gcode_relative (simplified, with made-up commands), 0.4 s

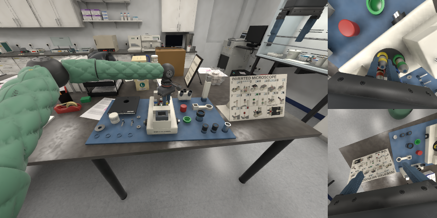R 677 -528 1377, 0 0 -100, 0 100 0, 110. L 762 -38 1009, 0 0 -100, -67 75 0, 23. Base. Head -1 36. Camera 150 -7 1417, 80 -2 -60, -3 -100 0

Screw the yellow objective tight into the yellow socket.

T2 G91 G1 X-0.7 Y-0.3 Z-0.1 A-0.1 B0.1 C-43.7 S0.0
